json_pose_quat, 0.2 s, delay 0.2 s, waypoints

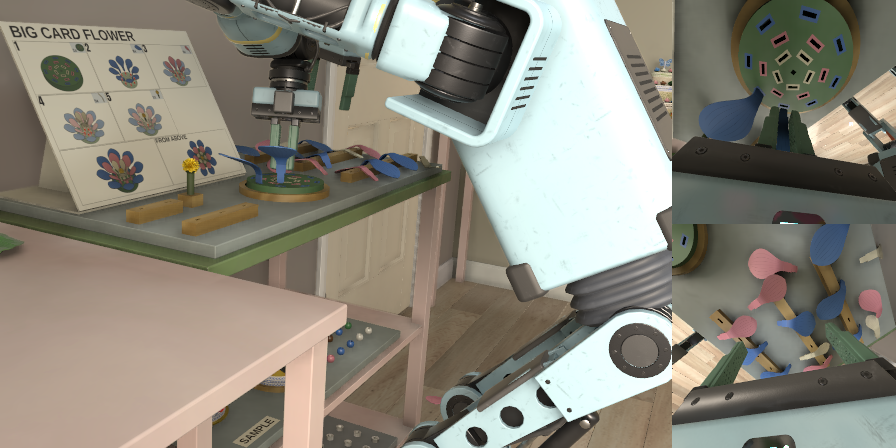R 496 -199 970, 17 -2 -99, 91 -38 16, 110. L 417 92 878, -9 24 -97, -92 -38 -1, 16. Base. Camera -219 1121 1085, 44 -86 -25, -88 -47 5
{"right": {"position": [0.496, -0.199, 0.970], "rotation": [0.057, 0.829, 0.552, 0.063], "gripper": 0.110}, "left": {"position": [0.417, 0.092, 0.878], "rotation": [0.074, -0.824, 0.552, 0.103], "gripper": 0.016}, "base": [0.000, 0.000, 0.000]}

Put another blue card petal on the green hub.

{"right": {"rotation": [0.052, 0.830, 0.552, 0.063]}, "left": {"position": [0.417, 0.092, 0.872], "rotation": [0.073, -0.824, 0.552, 0.104], "gripper": 0.013}}
